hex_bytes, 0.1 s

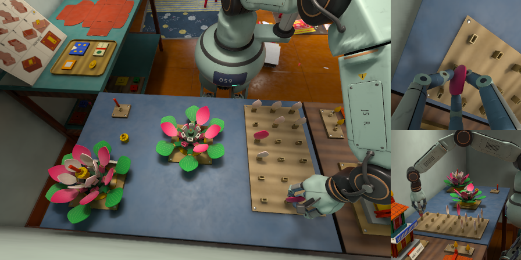R 296 590 98, -17 98 1, 7 0 100, 1, tips 0 -12 146, 6 4 146, -5 4 146. Base. Camera 652, -1 86 51, 100 1 0

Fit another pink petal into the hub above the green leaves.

8017FA7ED800800800FFF800800800800800800800800800800800800
